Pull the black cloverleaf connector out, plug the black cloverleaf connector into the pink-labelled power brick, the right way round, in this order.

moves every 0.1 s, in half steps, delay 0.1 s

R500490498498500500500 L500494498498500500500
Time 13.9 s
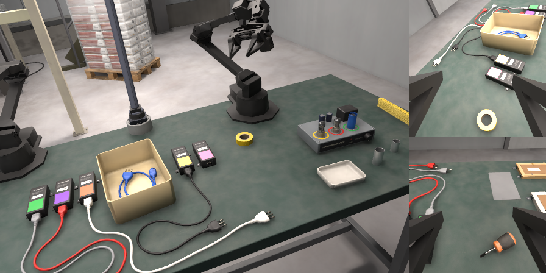C532 R318607427521553418406488468066 L518579491454552428424518562066

L494492494493508489500
L487492485484522471500
L476498476474542448500
L469506465466558427500
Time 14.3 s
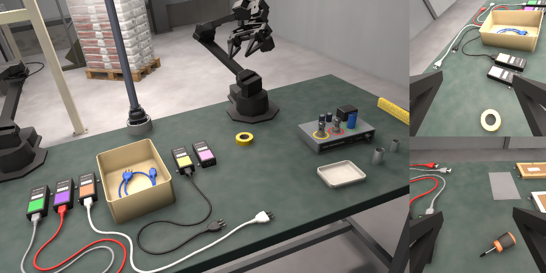C532 R318607427521553418406488468066 L517580490454553429430527566066

L463512459461566415500
L461516455457572408500
L459516455457576408500
L459520455457578408500
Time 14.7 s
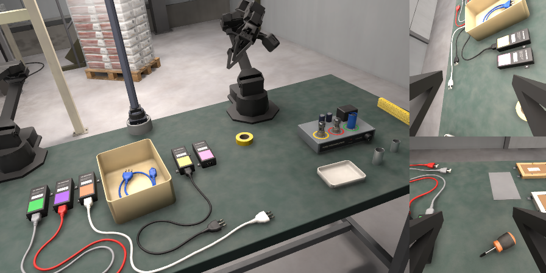C532 R318607427521553418406488468066 L511584485454561436479563575066

L460520453459578410500
L458518453459580412500
L456516452461582415500
L453518454461584415500
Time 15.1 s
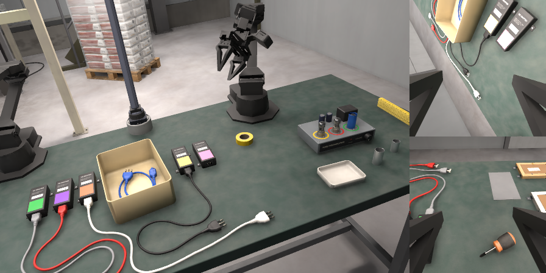C532 R318607427521553418406488468066 L504589478458570442545571554066

L453520454462586417500
L454520452464590417500
L456520450466590419500
L458520449468590419500
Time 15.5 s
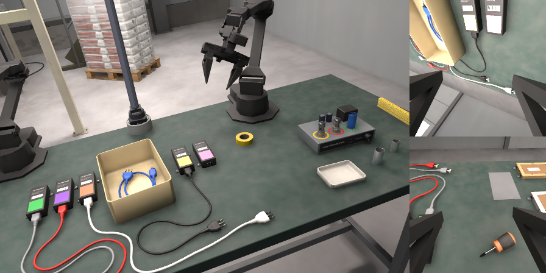C532 R318607427521553418406488468066 L497595472466578447590544506066

L458522451472590422500
L460524451474592422500
L458526453476594422500
L458526453478594422500
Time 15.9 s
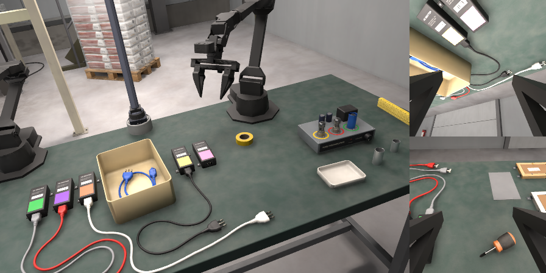C532 R318607427521553418406488468066 L491601465476584451589498454066

L458528453482596422500
L458528453484596423500
L459530455486596425500
L459530455486596425500
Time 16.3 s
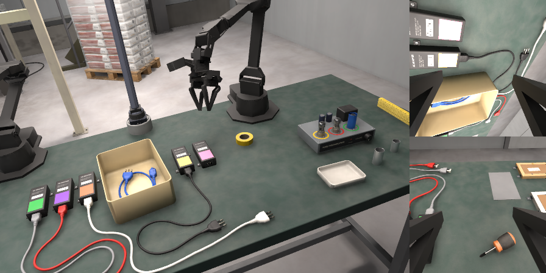C532 R318607427521553418406488468066 L484609458490588453534459415066

L459532457488596425500
L461532459492596425500
L463534461494596423500
L465536463496596423500
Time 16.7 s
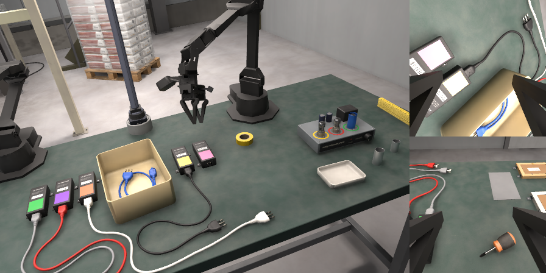C532 R318607427521553418406488468066 L479616453500588453474454415066

L469534465498596424500
L472526470500596424500
L478518474501586432500
L481510480502568444500
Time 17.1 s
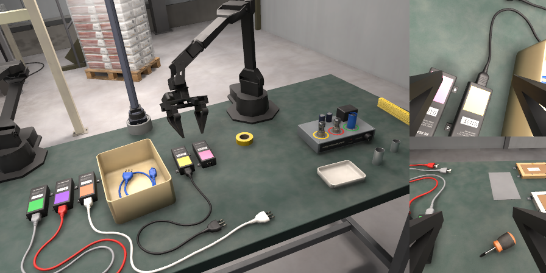C532 R318607427521553418406488468066 L475623449512586450418480446066

L485502485501544464500
L489494489497524482500
L491490491496510494500
hold
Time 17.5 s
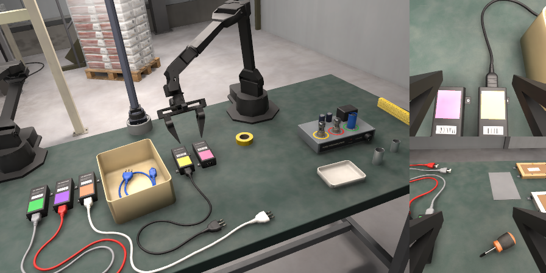C532 R318607427521553418406488468066 L474626447517584448405500469066

L492488493496502502494
L491492493506500504500
L489502491517500511494
L485514489529498516500
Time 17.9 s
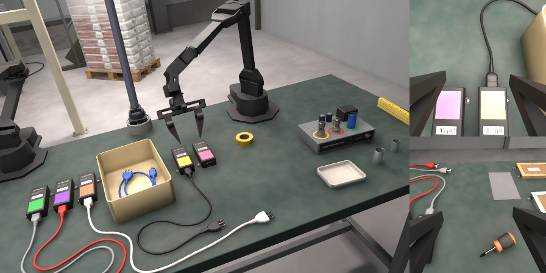C532 R318607427521553418406488468066 L473627447516586451405500470055

L485526483535496519494
L484536479539496519500
L480540478539496519494
L480544476539496519500
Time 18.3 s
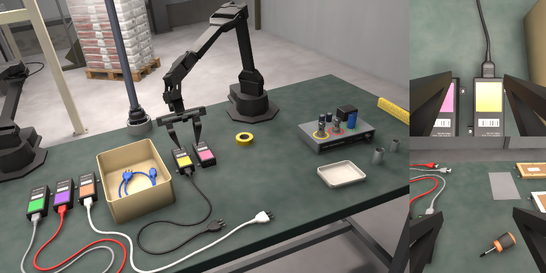C532 R318607427521553418406488468066 L472632446510594468405500470045

L480546478537496519494
L481542480537496519500
L485532485539496519497
L489520487535496519500
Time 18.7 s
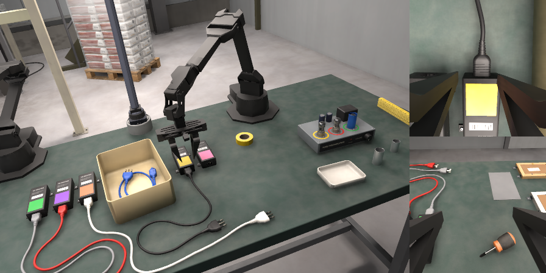C532 R318607427521553418406488468066 L469642444502599489405499468034

L493510489529496516500
L493502489517496511500
L493494491509498509500
hold
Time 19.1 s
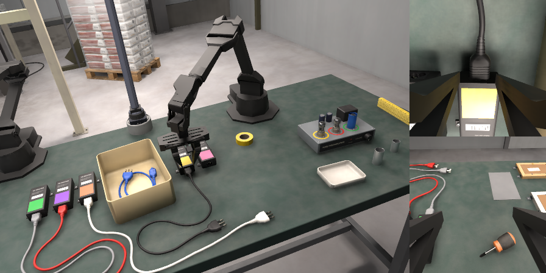C532 R318607427521553418406488468066 L469645443496600506406498466034

hold
L497488492498500502496
L497492488496498502500
L497500484496496500500
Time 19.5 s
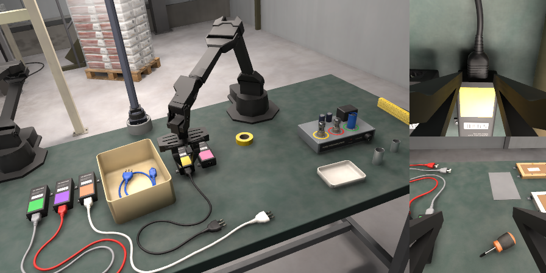C532 R318607427521553418406488468066 L469646443495600508406498466030

L497512486
L499524490498496500500
L499526492498496500500
L500524496
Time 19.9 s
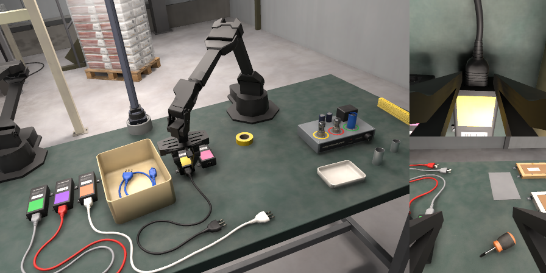C532 R318607427521553418406488468066 L468649442495600507406498465030

L500518498
L500514498498498500500
hold
hold
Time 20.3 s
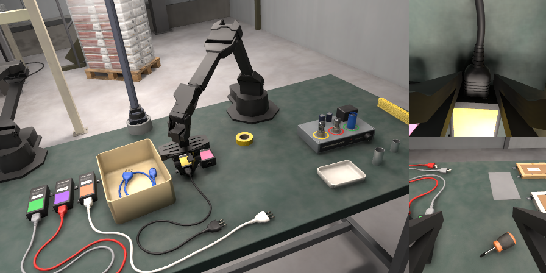C532 R318607427521553418406488468066 L469653442496600508407499464030

hold
L498496498498500500470
hold
hold
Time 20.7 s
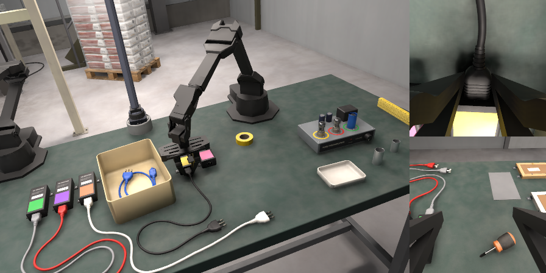C532 R318607427521553418406488468066 L469653442496600507407499464023

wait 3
L524490474494498500500
L550486450490494497500
L574484432488482497500
L591482419486470495500
L597482415487466493500
L599482414
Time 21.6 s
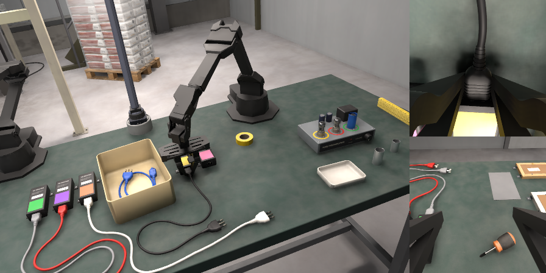C532 R318607427521553418406488468066 L469653442496600508408500461022

L599482414486488495500
L599482414486504497500
L599482414486506497500
hold
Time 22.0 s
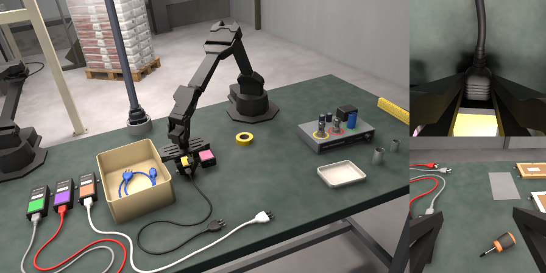C532 R318607427521553418406488468066 L469653442497600508406500466022

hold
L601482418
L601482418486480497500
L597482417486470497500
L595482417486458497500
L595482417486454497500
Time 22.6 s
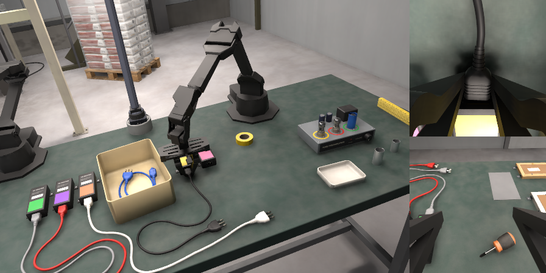C532 R318607427521553418406488468066 L469653441497600508405500469022

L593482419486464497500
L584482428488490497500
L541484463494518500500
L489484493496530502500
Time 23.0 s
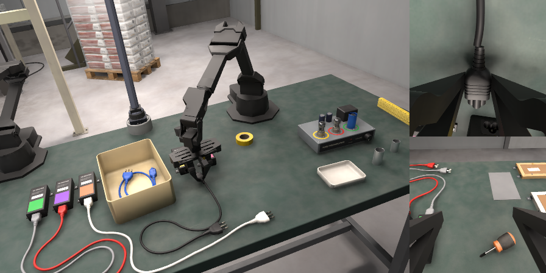C532 R318607427521553418406488468066 L481653433499600504412501453022

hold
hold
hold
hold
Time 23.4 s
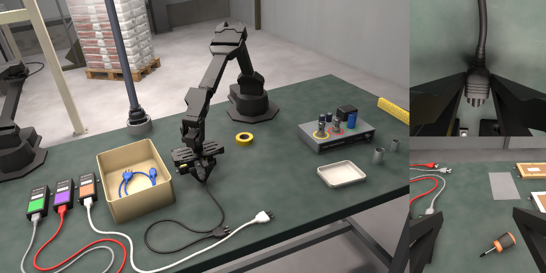C532 R318607427521553418406488468066 L480652433499600504407500464023

L508476497494500504500
L520466504
L537462511492498505500
L549456514
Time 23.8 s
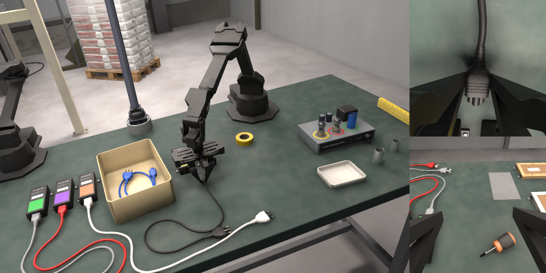C532 R318607427521553418406488468066 L481653434499600505406501465022

L547462518
L536472523492498505500
L516476523
L500478522
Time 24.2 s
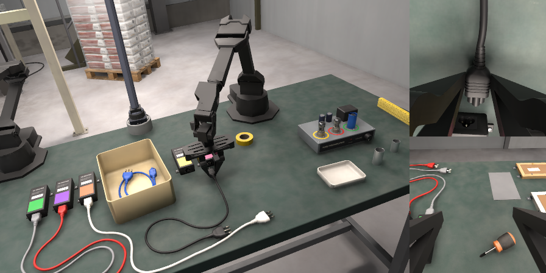C532 R318607427521553418406488468066 L488651437498600503407499464022

L493478517
L489476515
L487476511
L489474509
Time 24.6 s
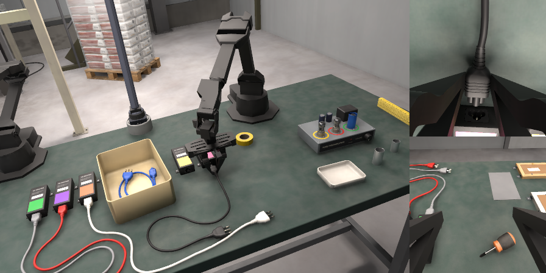C532 R318607427521553418406488468066 L489652442498600503407499464022

hold
L492476499
hold
hold
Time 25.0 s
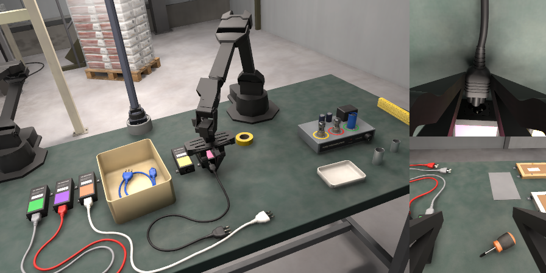C532 R318607427521553418406488468066 L488652443498600503407499464022

L490476499494496506500
L488476501
L486474505
L488474503
L490474503494502504500
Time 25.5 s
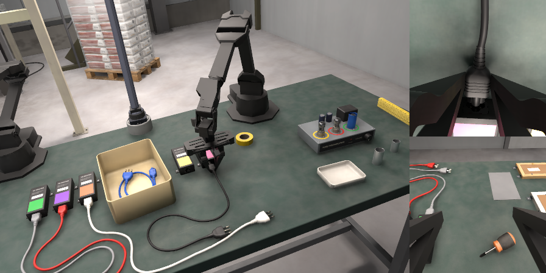C532 R318607427521553418406488468066 L488652444497600503407498463022

L494476504494504502500
hold
hold
hold
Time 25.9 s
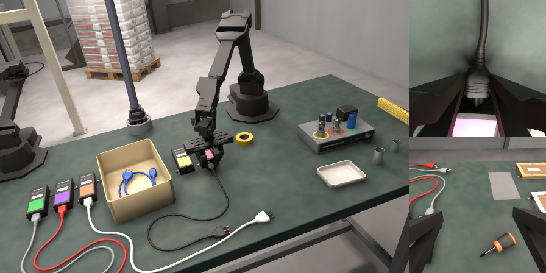C532 R318607427521553418406488468066 L487652445497600503407498463022

hold
L494484494496500504500
L493488489
L488486497
L481482507498502504500
L470486522500506504500
L457488539504510504500
L444492554506520504500
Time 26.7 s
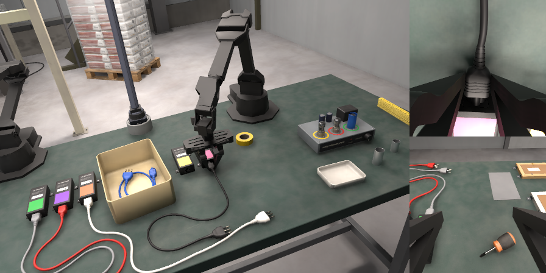C532 R318607427521553418406488468066 L487652445497600503407498464022

L435494563508528505500
L433494563508530505500
L433494563508524505500
L433494563508506505500
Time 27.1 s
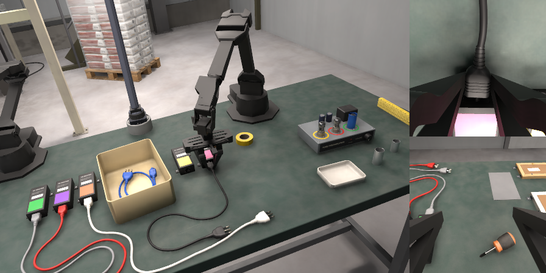C532 R318607427521553418406488468066 L487652447497600503405498469022

L433494563510492503500
L431494563510490503500
L429494563508500505500
L427494562508520507500
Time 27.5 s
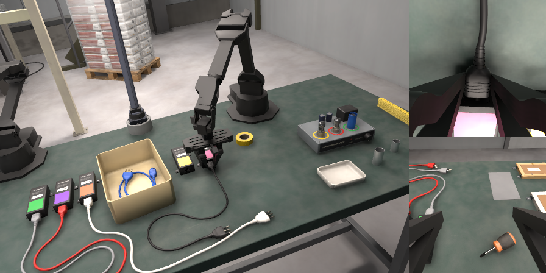C532 R318607427521553418406488468066 L487652447497600503407498463022

L427494562506538506500
L425494562506540506500
L427494562506530506500
L429492563508508505500
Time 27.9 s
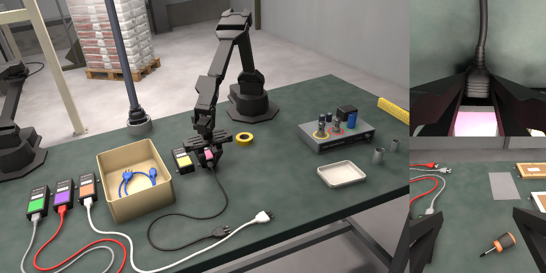C532 R318607427521553418406488468066 L487652447497600503405498469022

L429492563508494505500
L427494560510492505500
L427492560
L427492558508516505500
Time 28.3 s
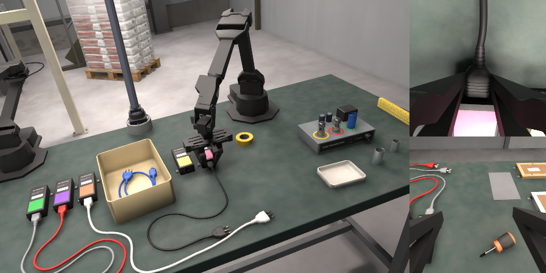C532 R318607427521553418406488468066 L487652448497600502407498462022

L429492557506526506500
L445488542506524504500
L464486521502514502500
L486484501500502502500
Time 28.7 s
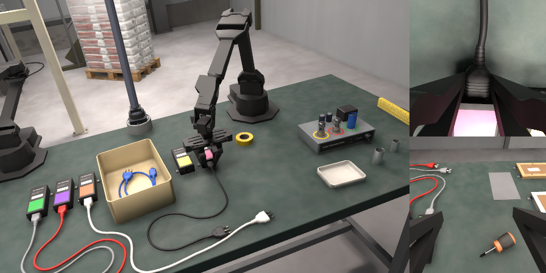C532 R318607427521553418406488468066 L487652448497600503406498465022

L501484482496496500500
L506484476
hold
hold
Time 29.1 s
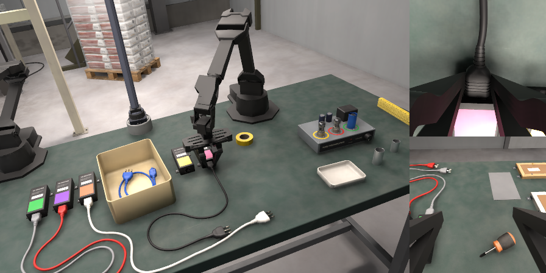C532 R318607427521553418406488468066 L487652448497600503406498465022

L482486501498500502500
L458488523502504504500
L443490542506514504500
L431494555508524505500
L429494561508528507500
hold
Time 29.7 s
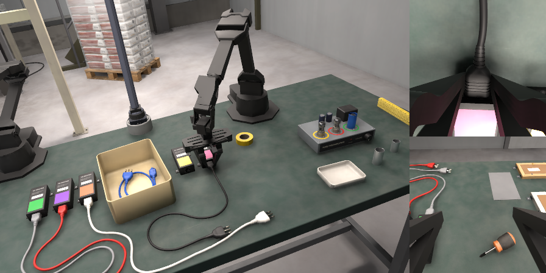C532 R318607427521553418406488468066 L487652448497600504406499466022

L429494563508508505500
L431494563508494505500
L431494563508490503500
L429494563508500505500
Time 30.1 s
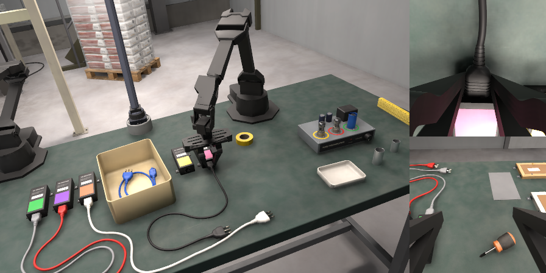C532 R318607427521553418406488468066 L487652448497600504406499465022

L429494561508520505500
L431494559508534507500
L445490542504530504500
L464486521502518504500
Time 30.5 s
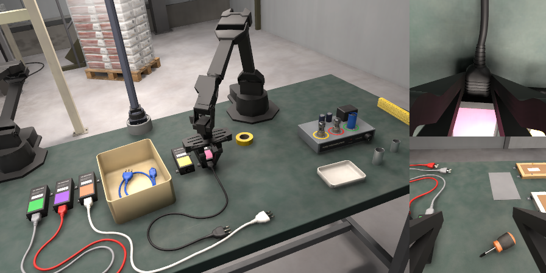C532 R318607427521553418406488468066 L486652448497600503407499464022

L484486499498504502500
L504486480494496500500
L508486477494494500500
L508486475
hold
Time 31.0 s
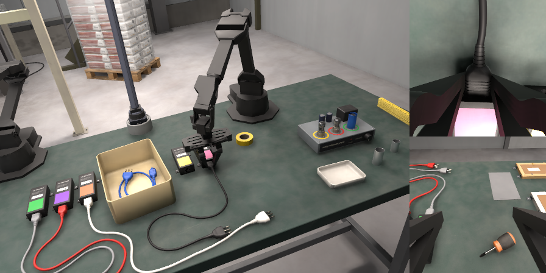C532 R318607427521553418406488468066 L487652448498600504406499466022

hold
L501484482494496502510
L497482488494498504516
L495482490
hold
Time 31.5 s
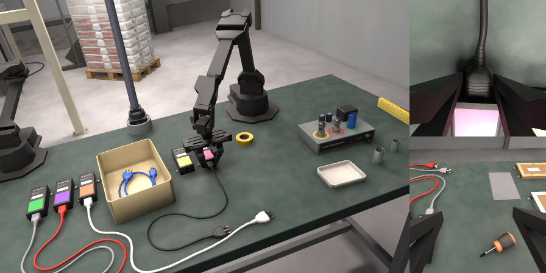C532 R318607427521553418406488468066 L487652448498600504406500465033

hold
L492480493
L491468491494502504500
L491452489490502503500
L493434491480500498500
L494418494466500495505
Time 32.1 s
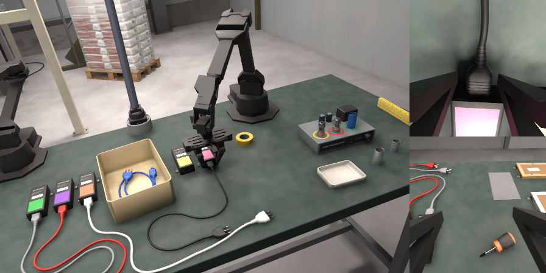C532 R318607427521553418406488468066 L487651448498600504406500465038

L494408500457500491500
L492404505449502486509
L491400511445502484500
L491400515443502483505
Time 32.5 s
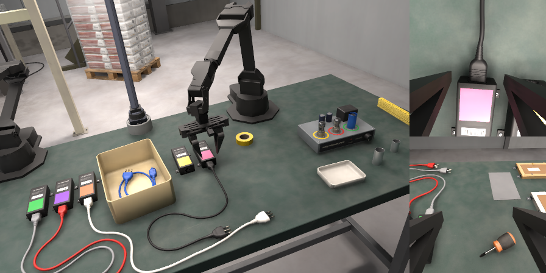C532 R318607427521553418406488468066 L487640448505598483407499463049

L493410515445504484500
L495424514447504484500
L495444508461504489500
L496460504
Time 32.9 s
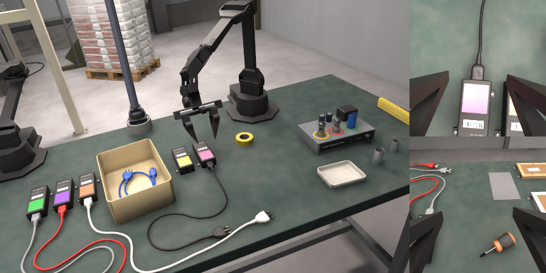C532 R318607427521553418406488468066 L486629451515589458407498463055

hold
hold
hold
hold
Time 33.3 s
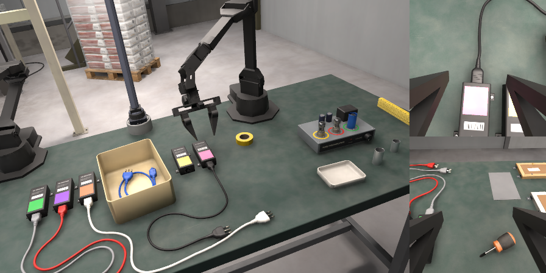C532 R318607427521553418406488468066 L485627452516587453406498465055

hold
hold
hold
hold
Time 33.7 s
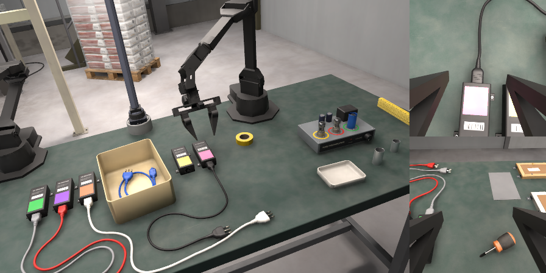C532 R318607427521553418406488468066 L485627452516587453406498465055

hold
hold
